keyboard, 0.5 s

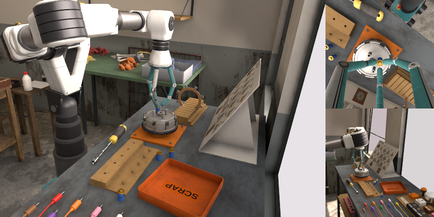R 0 365 892, 0 100 0, 31 0 95, 17, tips 0 -15 200, 13 8 200, -13 8 200. Base. Camera 482, 2 40 92, 100 -4 0

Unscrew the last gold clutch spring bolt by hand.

> e64
